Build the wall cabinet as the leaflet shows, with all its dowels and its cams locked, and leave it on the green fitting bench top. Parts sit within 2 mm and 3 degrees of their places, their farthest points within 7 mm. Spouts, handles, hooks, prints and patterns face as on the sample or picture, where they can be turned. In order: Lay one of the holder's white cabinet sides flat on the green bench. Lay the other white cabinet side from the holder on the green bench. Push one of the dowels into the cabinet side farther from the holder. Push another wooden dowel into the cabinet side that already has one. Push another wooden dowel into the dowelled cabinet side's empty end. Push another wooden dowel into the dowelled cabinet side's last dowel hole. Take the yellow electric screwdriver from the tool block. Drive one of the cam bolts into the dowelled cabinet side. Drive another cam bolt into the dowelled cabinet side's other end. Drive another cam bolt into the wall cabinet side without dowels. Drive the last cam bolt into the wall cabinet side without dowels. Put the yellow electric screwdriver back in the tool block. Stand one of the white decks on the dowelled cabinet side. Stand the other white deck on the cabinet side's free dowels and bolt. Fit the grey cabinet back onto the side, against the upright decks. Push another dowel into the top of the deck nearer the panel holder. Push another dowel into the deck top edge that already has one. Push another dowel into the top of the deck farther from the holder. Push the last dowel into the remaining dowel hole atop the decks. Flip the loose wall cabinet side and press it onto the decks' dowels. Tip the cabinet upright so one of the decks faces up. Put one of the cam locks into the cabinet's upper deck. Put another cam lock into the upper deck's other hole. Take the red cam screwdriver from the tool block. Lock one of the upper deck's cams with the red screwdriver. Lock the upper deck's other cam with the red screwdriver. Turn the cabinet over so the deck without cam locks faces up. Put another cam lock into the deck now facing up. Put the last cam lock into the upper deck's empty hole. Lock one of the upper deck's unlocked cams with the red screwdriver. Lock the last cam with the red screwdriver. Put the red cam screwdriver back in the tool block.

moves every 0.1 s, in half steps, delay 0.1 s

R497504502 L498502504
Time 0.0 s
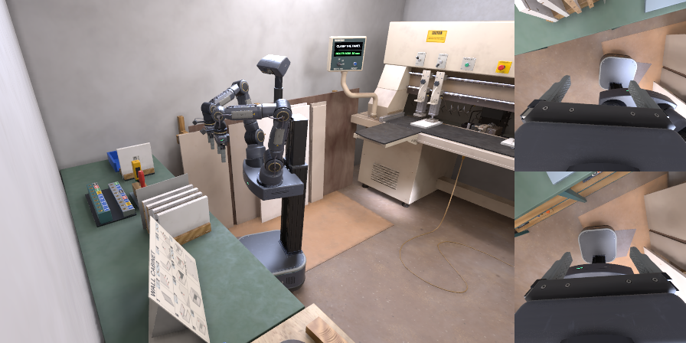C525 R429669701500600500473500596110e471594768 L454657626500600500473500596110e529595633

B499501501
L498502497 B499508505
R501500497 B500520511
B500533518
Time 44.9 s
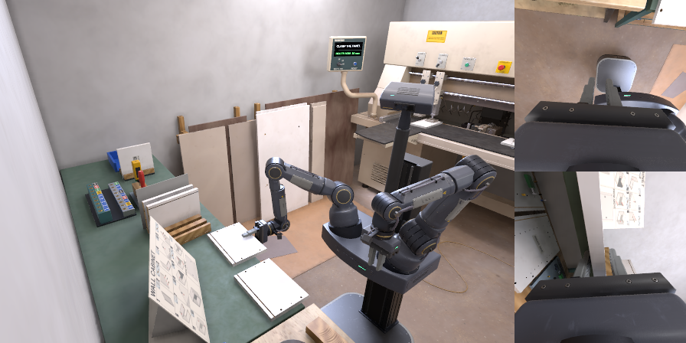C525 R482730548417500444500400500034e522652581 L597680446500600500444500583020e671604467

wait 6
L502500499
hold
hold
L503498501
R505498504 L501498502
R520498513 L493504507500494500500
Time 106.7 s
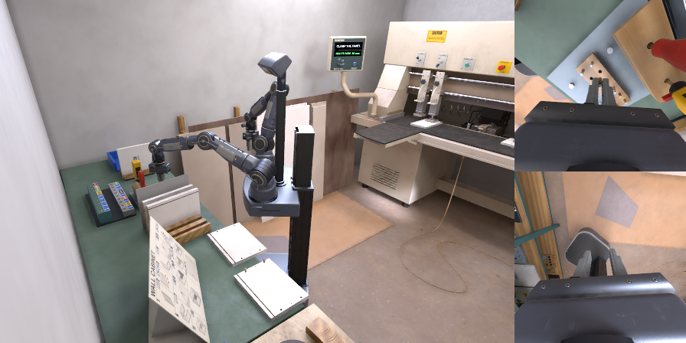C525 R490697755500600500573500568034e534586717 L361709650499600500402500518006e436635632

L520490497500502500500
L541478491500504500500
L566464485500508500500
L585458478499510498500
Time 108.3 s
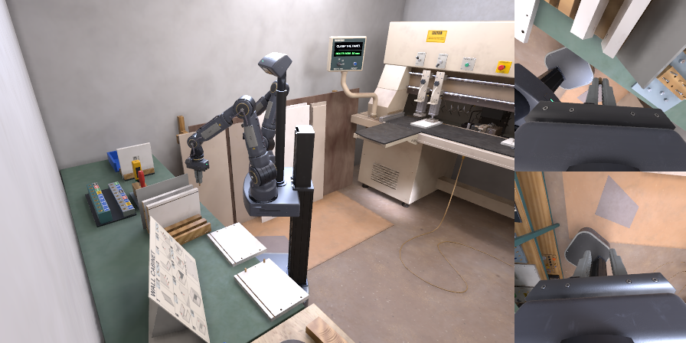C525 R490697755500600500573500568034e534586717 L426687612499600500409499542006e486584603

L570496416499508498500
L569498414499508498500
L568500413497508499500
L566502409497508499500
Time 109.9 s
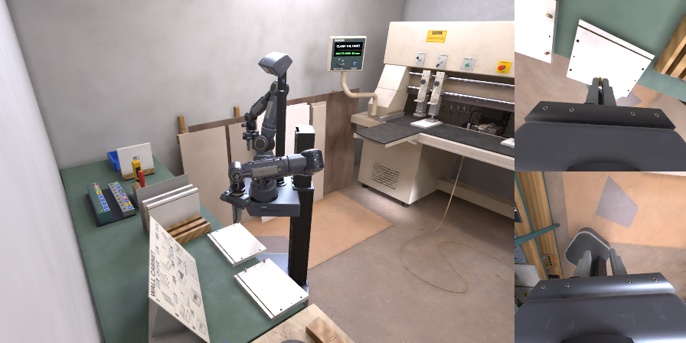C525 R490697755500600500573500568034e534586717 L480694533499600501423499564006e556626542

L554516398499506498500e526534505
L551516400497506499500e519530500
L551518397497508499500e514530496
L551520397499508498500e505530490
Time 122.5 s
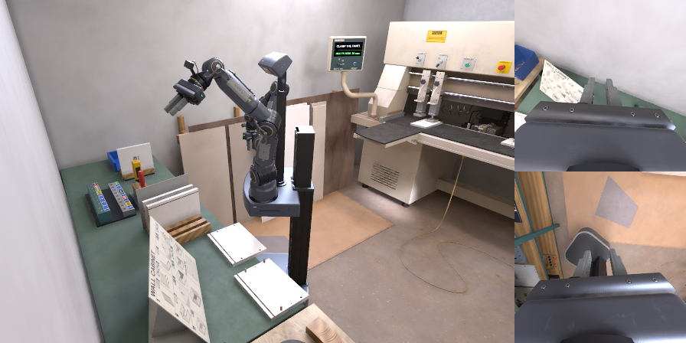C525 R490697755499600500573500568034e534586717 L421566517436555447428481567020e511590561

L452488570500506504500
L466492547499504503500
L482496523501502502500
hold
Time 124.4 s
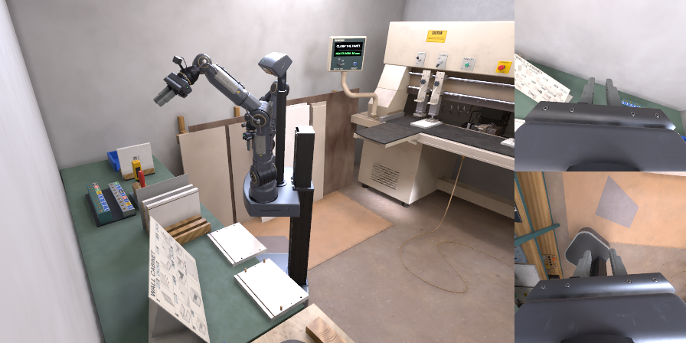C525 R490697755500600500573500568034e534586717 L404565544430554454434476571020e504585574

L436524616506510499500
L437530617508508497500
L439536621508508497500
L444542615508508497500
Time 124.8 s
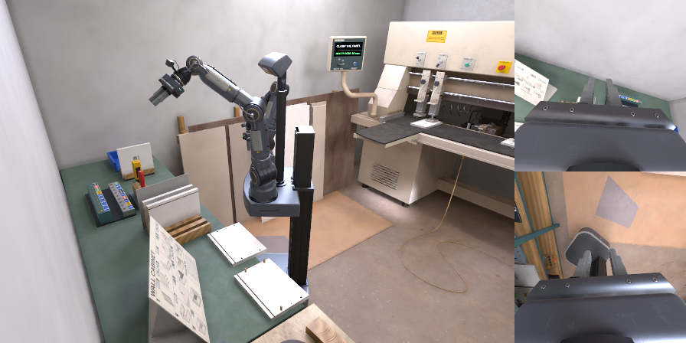C525 R490697755499600500573500568034e534586717 L393570565428556460438473574020e498583585

L448548613508508495500e470500554
L451556613510508494500e469502557
L454560616510508494500
L459566613509506492500
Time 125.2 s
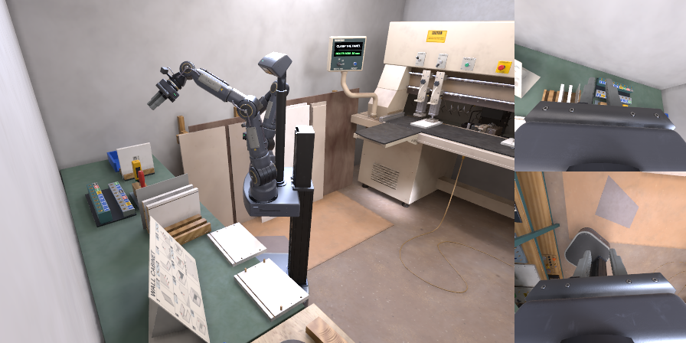C525 R490697755500600500573500568034e534586717 L381582592428562469441470575020e491583597

L461572612511506491500
L467576606511504491500
L470580603511504488500
L476586605512504485500
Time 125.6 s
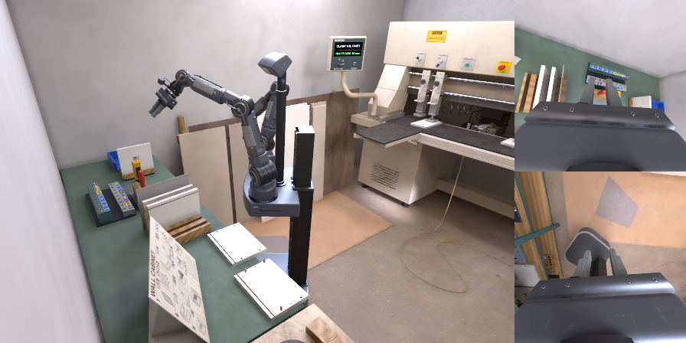C525 R490697755500600500573500568034e534586717 L374597615432569476442468575020e484585607

L480590600512502485500
L488594597510500486500
L492596592512500485500
L496598592513500483500
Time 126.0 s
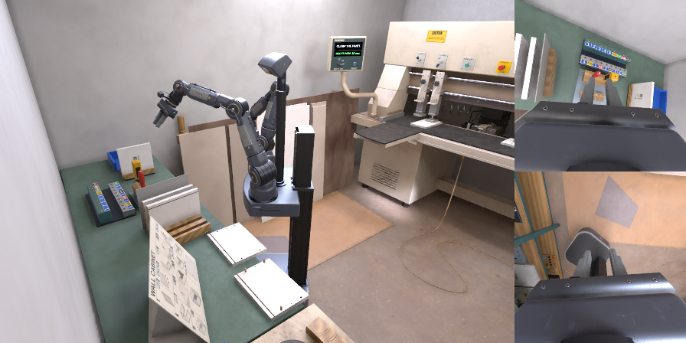C525 R490697755500600500573500568034e534586717 L370617637439577483439468572020e477589617

L500602587513500483500
L506604586510498482500
L513608581510496482500
L517606577512494481500
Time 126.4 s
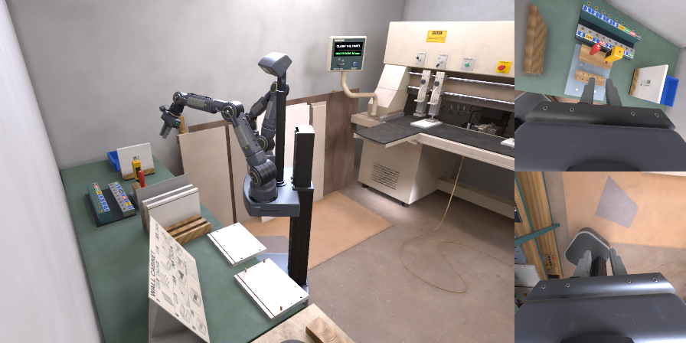C525 R490697755500600500573500568034e534586717 L371639655450586489434471569020e471595626

L523610575512494478500
L528612572511494476500
L533612569508492476500
L539610563508490476500
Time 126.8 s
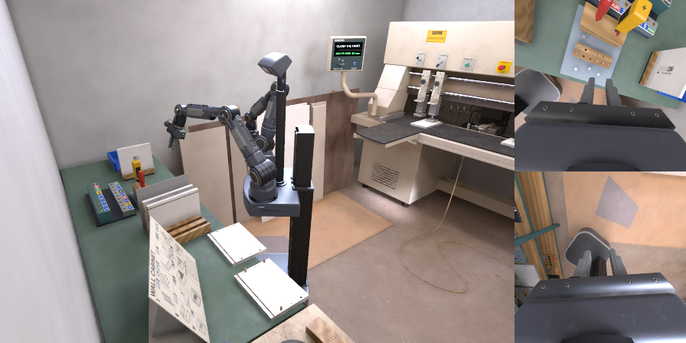C525 R490697755500600500573500568034e534586717 L377663671465594494426477563020e465602634

L546612563508490476500
L552610557507490474500
L557608554507488474500
L557604549506488475500
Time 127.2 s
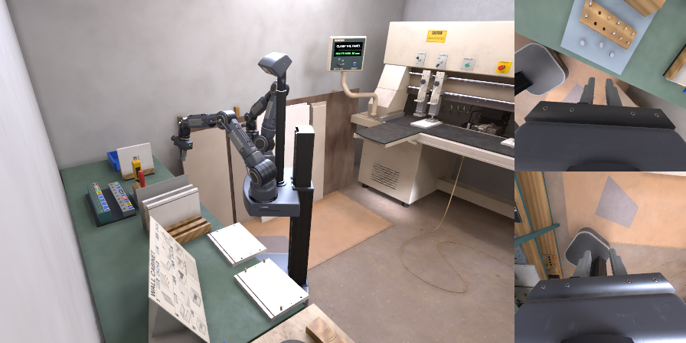C525 R490697755500600500573500568034e534586717 L388687684484599497418488556020e460610642

L551588544505490478500
L539570532503492482500
L524544520503494489500
L512524511503496493500
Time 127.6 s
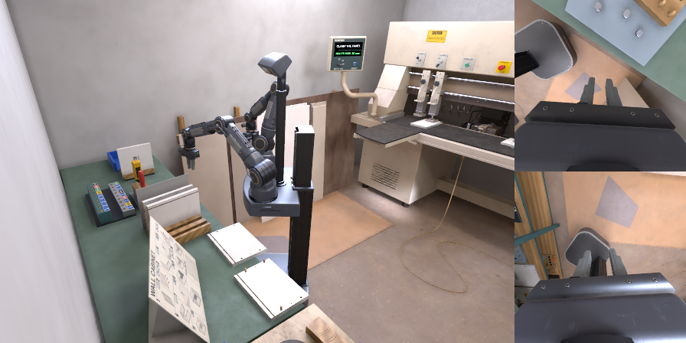C525 R490697755500600500573500568034e534586717 L398704692499600499413499549020e457619648

L502506503
hold
hold
hold
hold
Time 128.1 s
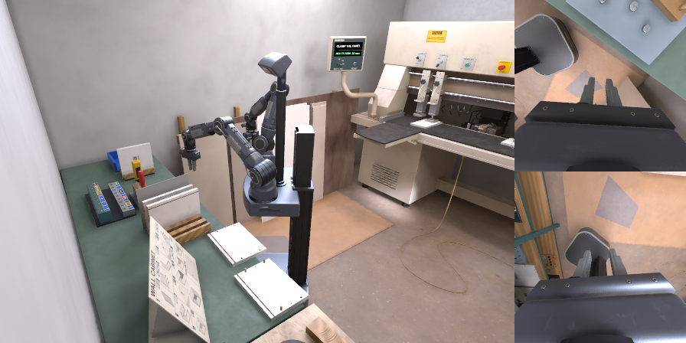C525 R490697755500600500573500568034e534586717 L399706693500600500412500548020e456620648

L500500500
hold
L500502500
L499502498
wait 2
B503499505
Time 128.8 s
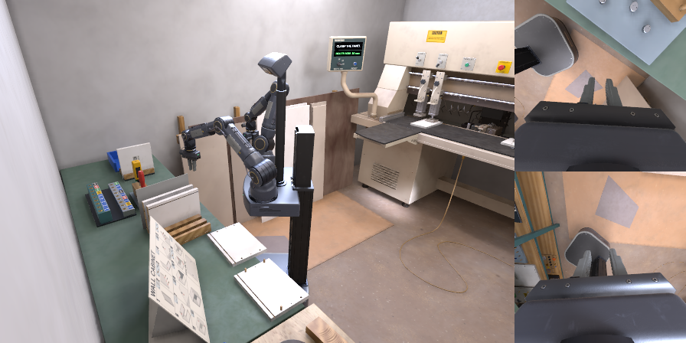C525 R490697755500600500573500568034e534586717 L399706692500600500412500548020e456620648

B511495517
B521489534
B531484550
L495504503 B539482562
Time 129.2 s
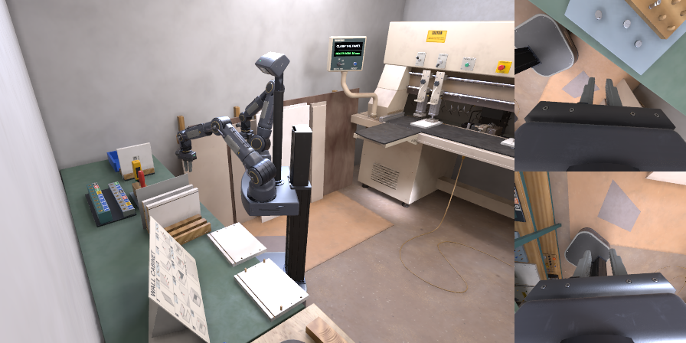C525 R477696755499600500568500573034e527586720 L390706686500600500409500542020e452620647

B541481565
B538482561
B533485552
B524489539
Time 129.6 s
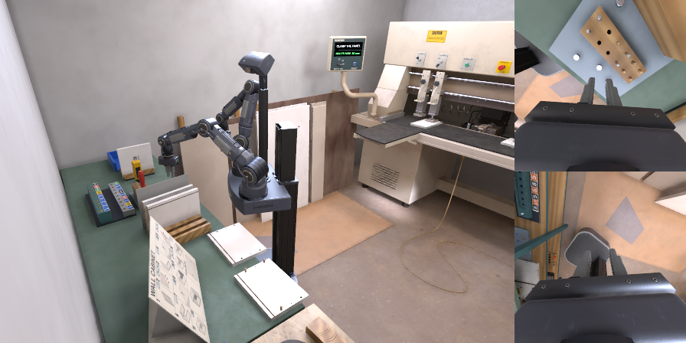C525 R440697752500600500553500585034e496586727 L368706668501600500403501524020e437620641

B513494522
hold
hold
hold
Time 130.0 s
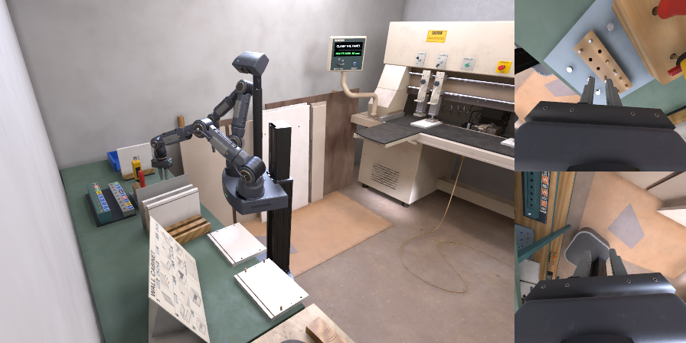C525 R430697749500600500548500588034e484586728 L362706662500600500402500519020e431619638

hold
hold
hold
hold
L494508494
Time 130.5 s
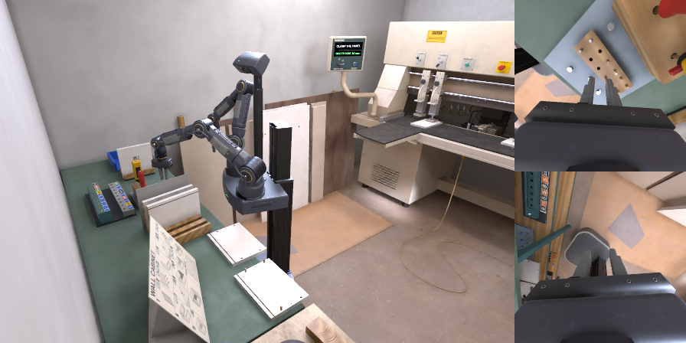C525 R430697750500600500548500588034e484586728 L362706662501600500402500519020e431620638

L485518488
L478530480
L476536480
L484536486
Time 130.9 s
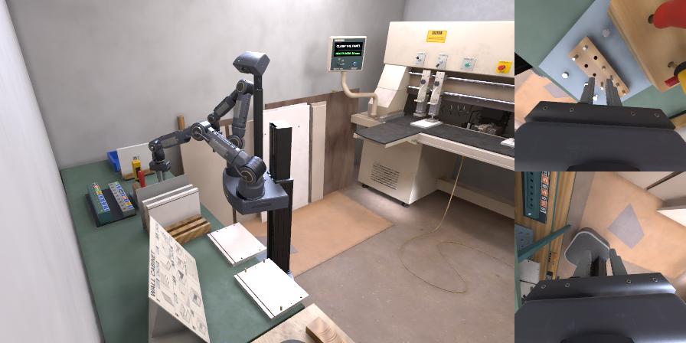C525 R430697750500600500548500588034e484586728 L359711659501600500402501519020e428623637

L494530494
L500516500
hold
hold
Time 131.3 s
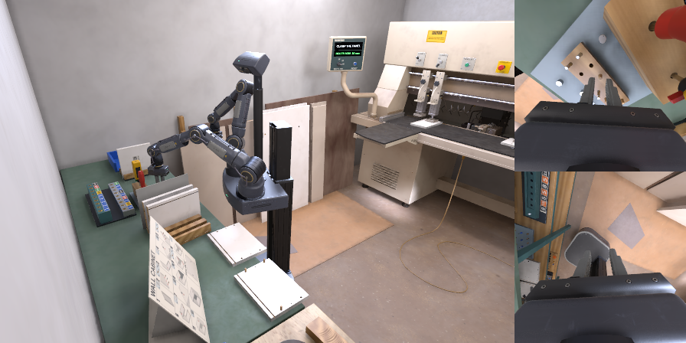C525 R430697750500600500548500588034e484586728 L357716657500600500402500519020e426627636

hold
hold
hold
hold
hold
hold
L503500505
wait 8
L501514502498500501500
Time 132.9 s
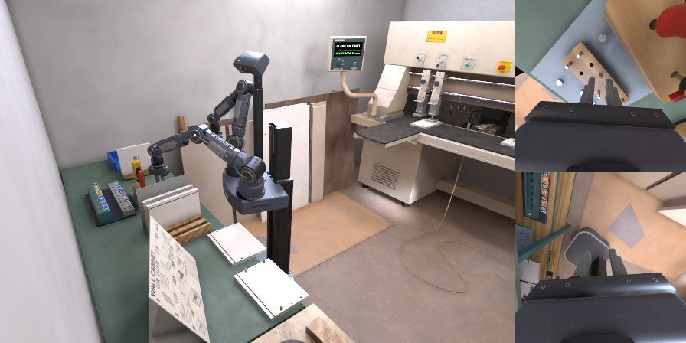C525 R430697750500600500548500588034e484586728 L357716657500600500402500519020e426627637

L500528500
L500534500
L501530502501500502480
L502518503
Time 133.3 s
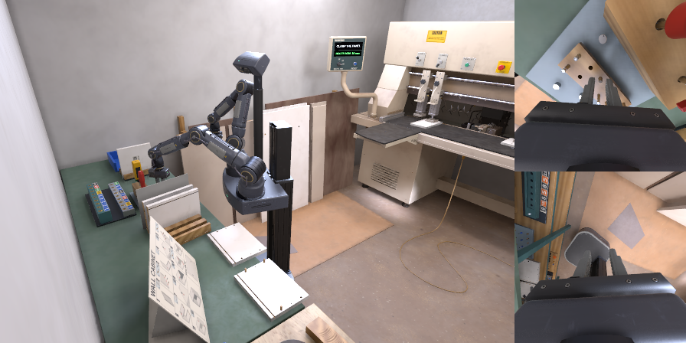C525 R430697750500600500548500588034e484586728 L357721657500600500402500519020e425629637

L501508502
hold
hold
L502500503
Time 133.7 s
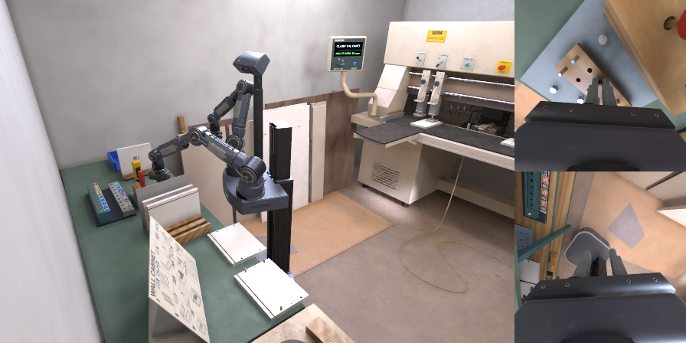C525 R430697750500600500548500588034e484586728 L357723657499600500402499519007e424630637

hold
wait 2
L501482502
L501460502
L507436500498502501500
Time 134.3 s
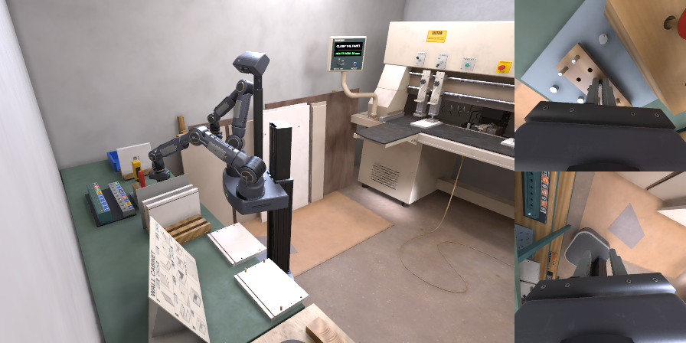C525 R430697750500600500548500588034e484586728 L357722657500600500402499519006e425629637

L518424498
L546428487499504498500
L574442475499508498500
L590450467500510500500
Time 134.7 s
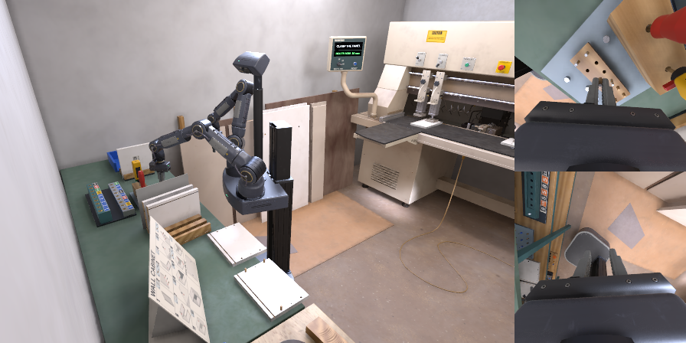C525 R430697750500600500548500588034e484586728 L362708656499600500402499521006e431618635

L595456464500510500500
L598458457499510498500
L595462452499510498500
L590464448499510498500
